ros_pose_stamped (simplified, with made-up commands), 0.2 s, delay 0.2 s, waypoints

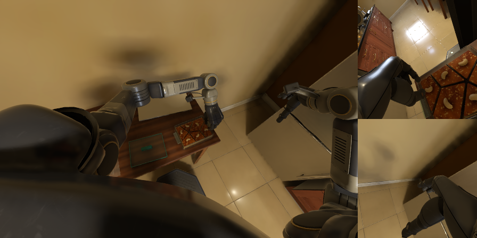R 491 -260 415, 8 0 -100, 99 -6 8, 96, tips 15 -12 123, 21 106 124, 4 106 125, -13 107 122, -28 104 102. L 422 -24 227, 0 0 -100, 73 68 0, 8, tips 16 -30 124, 16 -64 125, 6 -43 74, -10 -40 66, -22 -39 59. Base. Head 20 60. Camera 97 22 799, 47 17 -87, 34 -94 0
right_pose: {position: {x: 0.4911, y: -0.2601, z: 0.4155}, orientation: {x: 0.728, y: 0.684, z: 0.029, w: 0.030}}
right_gripper: {position: 0.0960}
right_thumb: {thumb_x: 0.0150, thumb_y: -0.0120, thumb_z: 0.1231}
right_index: {index_x: 0.0211, index_y: 0.1057, index_z: 0.1242}
right_middle: {middle_x: 0.0040, middle_y: 0.1063, middle_z: 0.1253}
right_ring: {ring_x: -0.0125, ring_y: 0.1067, ring_z: 0.1216}
right_little: {little_x: -0.0281, little_y: 0.1044, little_z: 0.1022}
left_pose: {position: {x: 0.4221, y: -0.0245, z: 0.2267}, orientation: {x: 0.401, y: 0.916, z: 0.001, w: 0.001}}
left_gripper: {position: 0.0083}
left_thumb: {thumb_x: 0.0155, thumb_y: -0.0302, thumb_z: 0.1238}
left_index: {index_x: 0.0157, index_y: -0.0637, index_z: 0.1255}
left_middle: {middle_x: 0.0063, middle_y: -0.0434, middle_z: 0.0738}
left_ring: {ring_x: -0.0100, ring_y: -0.0403, ring_z: 0.0655}
left_little: {little_x: -0.0217, little_y: -0.0393, little_z: 0.0595}
base: {forward: 0.0000, left: 0.0000, turn_left: 0.000}
head: {pan: 0.350, tilt: 1.046}

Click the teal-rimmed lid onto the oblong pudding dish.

right_pose: {position: {x: 0.4912, y: -0.2604, z: 0.4154}, orientation: {x: 0.728, y: 0.684, z: 0.032, w: 0.032}}
left_pose: {position: {x: 0.4216, y: -0.0250, z: 0.2334}, orientation: {x: 0.395, y: 0.918, z: 0.003, w: -0.002}}
left_gripper: {position: 0.0090}
left_thumb: {thumb_x: 0.0156, thumb_y: -0.0301, thumb_z: 0.1239}
left_index: {index_x: 0.0151, index_y: -0.0646, index_z: 0.1259}
left_middle: {middle_x: 0.0062, middle_y: -0.0435, middle_z: 0.0740}
left_ring: {ring_x: -0.0102, ring_y: -0.0401, ring_z: 0.0653}
left_little: {little_x: -0.0209, little_y: -0.0391, little_z: 0.0587}
base: {forward: 0.0000, left: 0.0005, turn_left: -0.001}
head: {pan: 0.352, tilt: 1.046}
